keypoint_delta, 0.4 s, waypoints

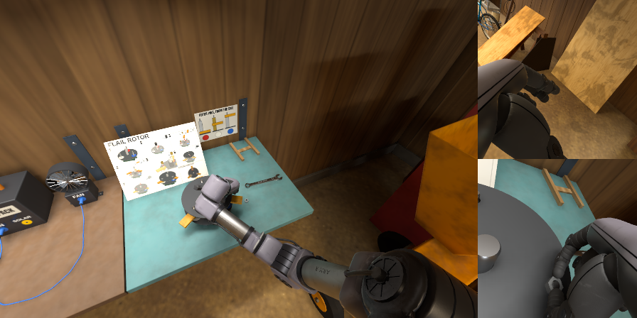R -57 727 502, -1 100 -1, 32 1 95, 5, tips 15 31 108, 22 58 109, 5 45 63, -12 43 56, -28 40 51. L -563 332 -273, -82 57 3, 3 0 100, 96, tips 15 12 123, 26 -105 124, 5 -106 125, -16 -106 122, -40 -102 103. Base. Head -58 45. Camera 854, 0 71 71, 100 0 0

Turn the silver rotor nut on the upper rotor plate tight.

R499501497488500507518499497t500499500i500501500m500500500r500500500l500500500 L500500500500500500500500500t500500500i500500500m500500500 B500500500
